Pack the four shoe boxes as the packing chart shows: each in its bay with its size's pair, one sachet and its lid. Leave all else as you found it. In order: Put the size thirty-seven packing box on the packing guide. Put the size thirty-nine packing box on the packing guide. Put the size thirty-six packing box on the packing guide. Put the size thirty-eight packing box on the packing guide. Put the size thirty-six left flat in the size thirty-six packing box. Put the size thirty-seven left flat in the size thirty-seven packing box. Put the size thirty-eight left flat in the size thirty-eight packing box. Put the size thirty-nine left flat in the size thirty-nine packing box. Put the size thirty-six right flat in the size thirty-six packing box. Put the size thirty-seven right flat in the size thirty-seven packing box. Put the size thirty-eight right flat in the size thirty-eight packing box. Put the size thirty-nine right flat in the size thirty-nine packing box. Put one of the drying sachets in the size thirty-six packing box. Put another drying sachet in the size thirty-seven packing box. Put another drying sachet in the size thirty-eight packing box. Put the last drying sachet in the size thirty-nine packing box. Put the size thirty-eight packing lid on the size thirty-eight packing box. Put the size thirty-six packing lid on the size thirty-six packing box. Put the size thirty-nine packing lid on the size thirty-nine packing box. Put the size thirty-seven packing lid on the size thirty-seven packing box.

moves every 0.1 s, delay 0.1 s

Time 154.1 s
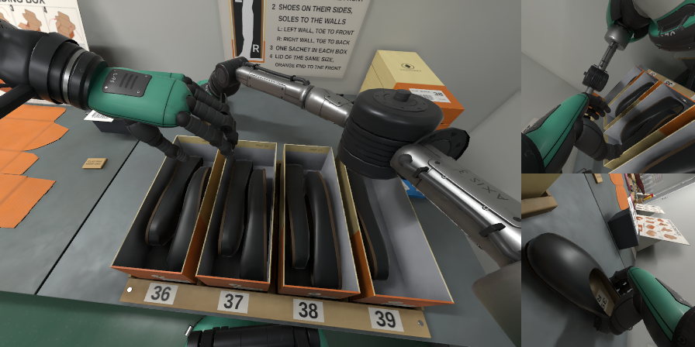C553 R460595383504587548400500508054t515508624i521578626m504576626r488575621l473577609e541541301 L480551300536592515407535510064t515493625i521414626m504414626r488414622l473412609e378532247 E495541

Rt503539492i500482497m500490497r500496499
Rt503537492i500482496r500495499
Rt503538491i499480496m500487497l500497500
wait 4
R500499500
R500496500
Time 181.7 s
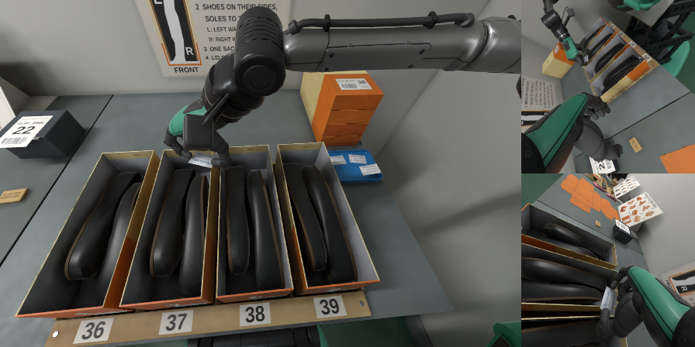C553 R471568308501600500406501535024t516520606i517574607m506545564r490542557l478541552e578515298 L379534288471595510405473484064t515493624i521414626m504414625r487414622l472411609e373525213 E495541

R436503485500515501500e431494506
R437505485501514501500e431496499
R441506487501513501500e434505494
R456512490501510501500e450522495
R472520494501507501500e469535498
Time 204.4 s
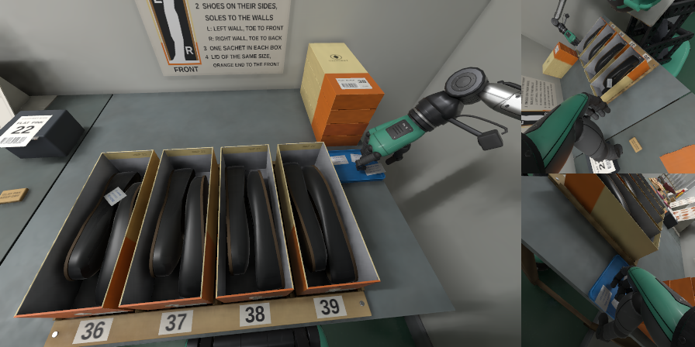C553 R574596331514599510403516479033t515513610i515581611m506543574r490540566l479539559e623534259 L379534288471595511405473484064t515493624i521414626m504414625r487414622l472411609e373525213 E495541

R481499498
R487499498499500501500
R492498498498500503500
R493499498497500506500
R490501498497499508500
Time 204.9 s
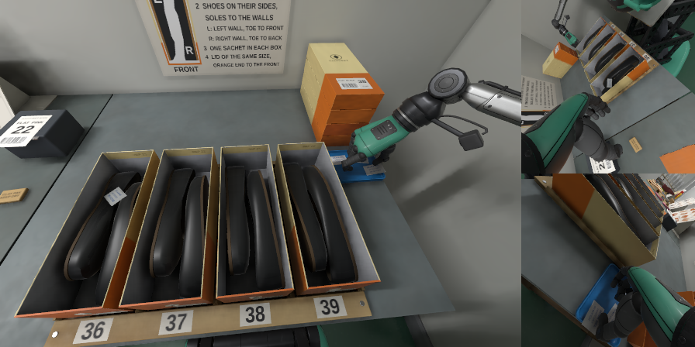C553 R566595330512599509403514479033t515513610i515581611m506543574r490540566l479539559e622535261 L379534288471595511405473484064t515493624i521414626m504414625r487414622l472411609e373525213 E495541

R490504498497499508500
R491505499497500507500
R495507499498500505500
R498507500
R500505500500500500500
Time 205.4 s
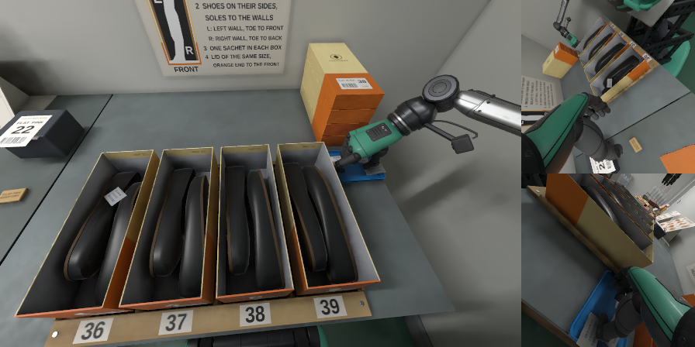C553 R561598329500600503402500478033t515513610i515581611m506543574r490540566l479539559e621537263 L379534288471595511405473484064t515493624i521414626m504414625r487414622l472411609e373525213 E495541

hold
hold
hold
R506492499500500499500
R513479499501500497500
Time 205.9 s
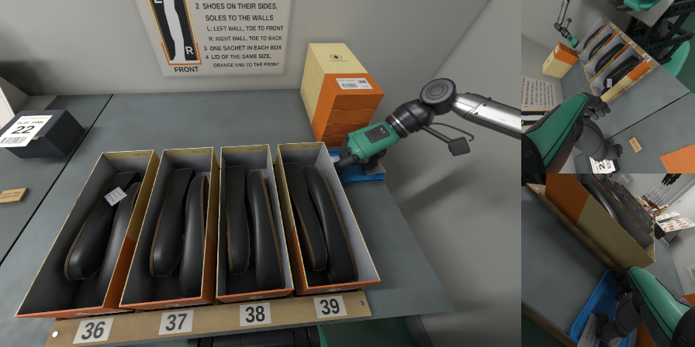C553 R561598329500600503402500478033t515513610i515580610m506543574r490540566l479539559e621537263 L379534288471595511405473484064t515493624i521414626m504414625r487414622l472411609e373525213 E495541

R521463500502499495500
R528452500503499494500
R532454500503499493500
R531466501503499493500
R523494504502499495500
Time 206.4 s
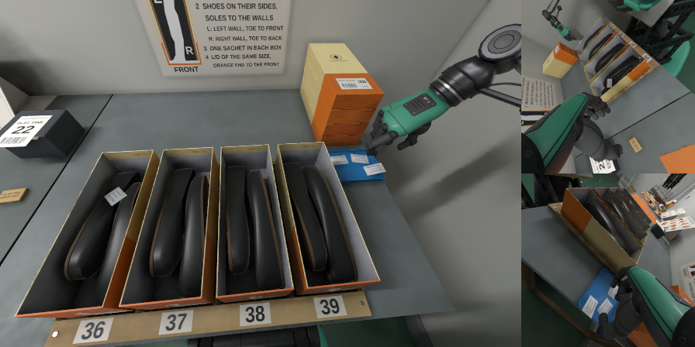C553 R575578329509599508403511477033t515513610i515581611m506543574r490540566l479539559e624532258 L379534288471595511405473484064t515493624i521414626m504414625r487414622l472411609e373525213 E495541

R513520507501500497500
R505534507e498503505
R501536505
R500527502
R500517499
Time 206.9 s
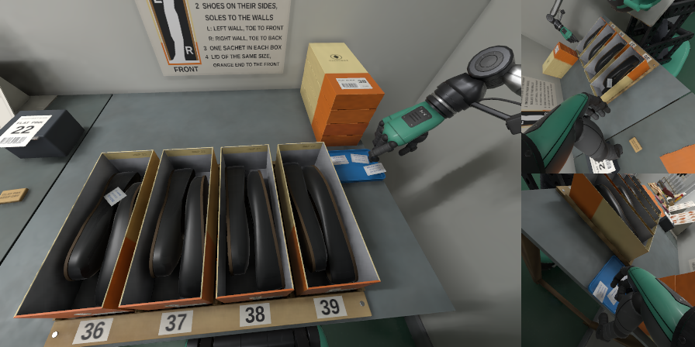C553 R580590332513599509404515477033t515513610i515581611m506543574r490540566l479539559e623533258 L379534288471595511405473484064t515493624i521414626m504414625r487414622l472411609e373525213 E495541

R500507500
hold
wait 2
R500500499
R500502499500499499500
R500504499
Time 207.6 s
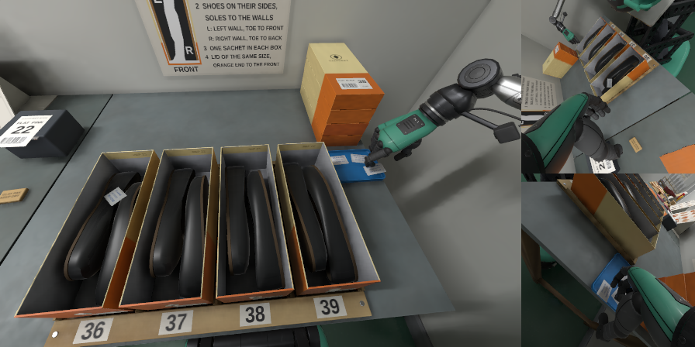C553 R580593332513599510404515477033t515513610i515581611m506543574r490540566l479539559e623534259 L379534288471595511405473484064t515493624i521414626m504414625r487414622l472411609e373525213 E495541

R500504499500499500500
R501505499
R501505499
R500505500
R500500500
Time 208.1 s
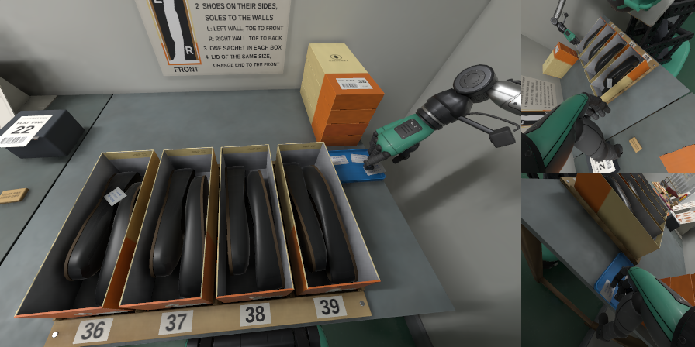C553 R580596332514599510404516476033t515513610i515580610m506543574r490540566l479539559e623534259 L379534288471595511405473484064t515493624i521414626m504414625r487414622l472411609e373525213 E495541

hold
hold
hold
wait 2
R491500500
R482501499
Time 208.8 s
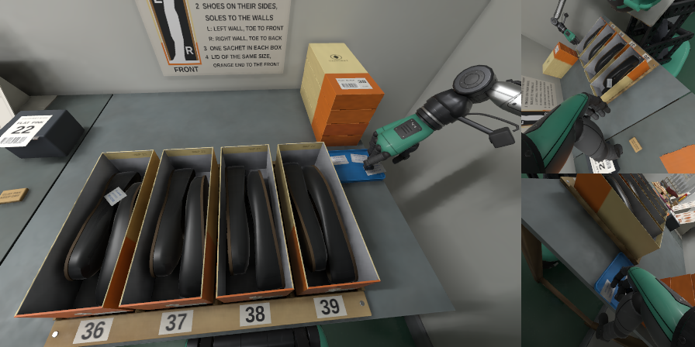C553 R580596332514599510404516476033t515513610i515580610m506543574r490540566l479539559e623534259 L379534288471595511405473484064t515493624i521414626m504414625r487414622l472411609e373525213 E495541

R479501499
R480500499
R480499499
R481499499
R487498499499500501500
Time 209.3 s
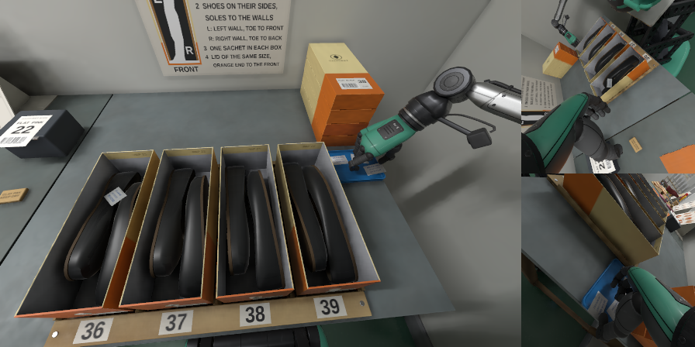C553 R570596331514599510404516476033t515513610i515581611m506543574r490540566l479539559e622535262 L379534288471595511405473484064t515493624i521414626m504414625r487414622l472411609e373525213 E495541

R492497499499500503500
R493499498498500506500
R490502497496499508500
R490504498496499508500
R491506498496500507500
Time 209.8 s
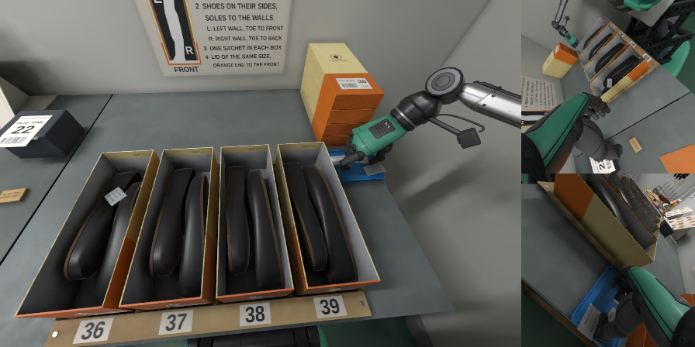C553 R563596330506600506404508475033t515513610i515581611m506543574r490540566l479539559e621536263 L379534288471595511405473484064t515493624i521414626m504414625r487414622l472411609e373525213 E495541

R495507499
R498507499
R500505499500500501500
hold
hold
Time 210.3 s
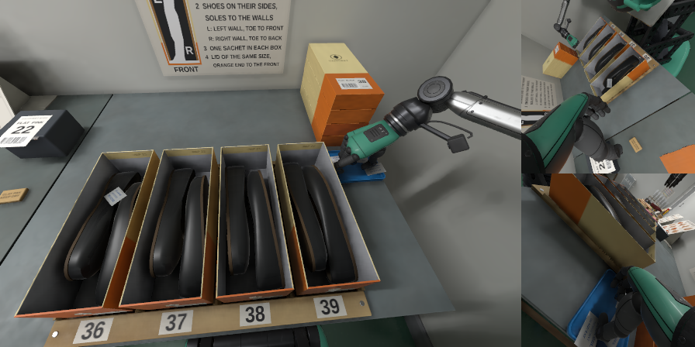C553 R560599329499600503403500475033t515513610i515580610m506543574r490540566l479539559e620538264 L379534288471595511405473484064t515493624i521414626m504414625r487414622l472411609e373525213 E495541

hold
R501501500
R501498500
R501493500t500499500
R507487501501501499500
R517483501502503497500
R528483501502505495500
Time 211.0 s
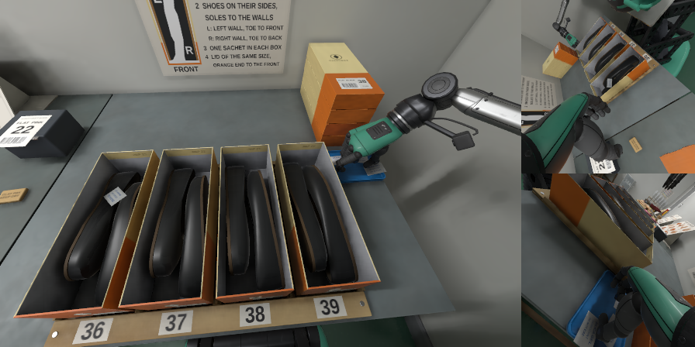C553 R562596329500600503403501475034t515513610i515580611m506543574r490540566l479539559e621537263 L379534288471595510405473484064t515493624i521414626m504414625r487414622l472411609e373525213 E495541

R537486501502507493500t500501500
R538492502503507493500
R532501501502506494500
R524506501502505495500
R517507501501504496500
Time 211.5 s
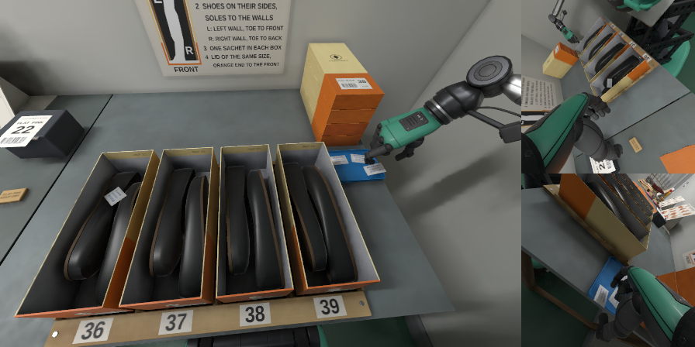C553 R580591331511599507402512487033t515514610i515580611m506543574r490540566l479539559e624534256 L379534288471595511405473484064t515493624i521414626m504414625r487414622l472411609e373525213 E495541

R511505500
R505503500
hold
R499500500
hold
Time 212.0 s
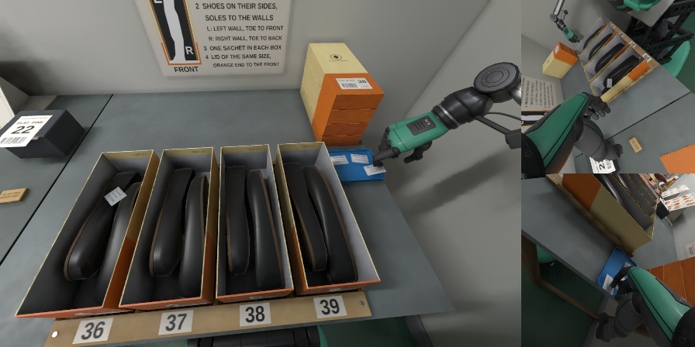C553 R585593331515599508402515490033t515514610i515580611m506543574r490540566l479539559e625533254 L379534288471595511405473484064t515493624i521414626m504414625r487414622l472411609e373525213 E495541

R500500500501500500500
hold
R500501500
R500502500
hold
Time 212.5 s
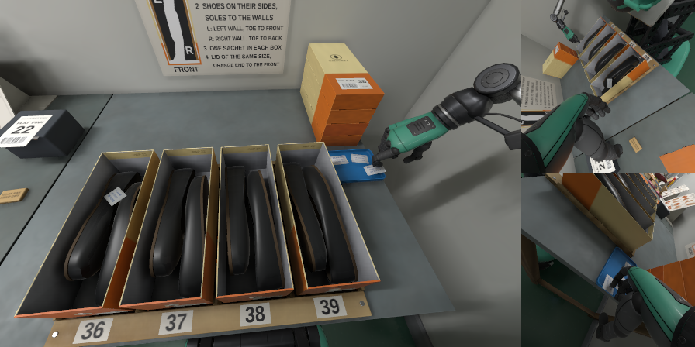C553 R585593331515599509402516490033t515514610i515580611m506543574r490540566l479539559e625533254 L379534288471595511405473484064t515493624i521414626m504414625r487414622l472411609e373525213 E495541

R500501500
R500501500
R500502500
R500502499
R499502499
